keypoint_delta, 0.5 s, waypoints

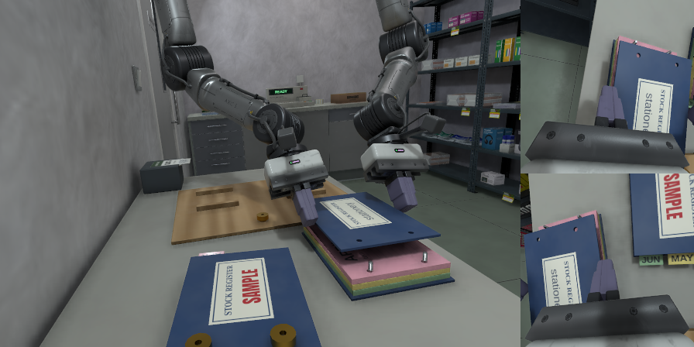R 64 201 483, 20 76 -62, -98 11 -18, 0. L 232 201 514, 3 77 -64, -98 -11 -18, 0. Base. Camera 1119, -2 25 97, 100 7 0

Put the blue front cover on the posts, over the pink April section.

R508506470501499500501500500 L504505469494500499503501500
